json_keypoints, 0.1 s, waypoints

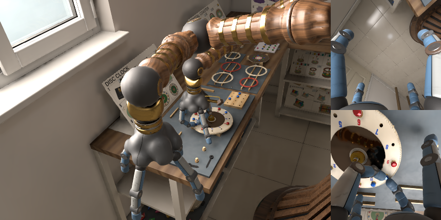R 582 46 42, 1 0 -100, 65 76 0, 7, tips 0 -13 162, 123 0 175, 0 13 162, -116 0 176. L 445 550 290, 0 0 -100, 0 -100 0, 195, tips 0 110 179, 110 0 179, 0 -110 179, -110 0 179. Camera 141 940 867, 45 -67 -59, -87 -48 -11
{"right": {"points": [581.0, 45.7, 161.8, 573.0, 35.3, 41.8, 590.6, 56.0, 41.9], "thumb": [0.0, -13.3, 161.9], "index": [123.3, 0.0, 174.6], "middle": [-0.1, 13.5, 162.0], "ring": [-116.2, 0.0, 176.4]}, "left": {"points": [445.5, 550.3, 410.5, 445.3, 442.6, 290.4, 445.3, 658.0, 290.5], "thumb": [0.0, 109.7, 178.8], "index": [109.8, 0.0, 178.8], "middle": [0.0, -109.8, 178.8], "ring": [-109.8, 0.0, 178.8]}}

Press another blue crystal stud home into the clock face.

{"right": {"points": [581.4, 46.3, 164.2, 572.6, 35.0, 44.1, 591.6, 57.4, 44.2], "thumb": [0.0, -14.7, 162.1], "index": [124.3, 0.0, 174.6], "middle": [-0.1, 15.1, 162.2]}, "left": {"points": [445.9, 551.2, 410.1, 445.8, 443.5, 290.1, 445.9, 658.9, 290.2]}}
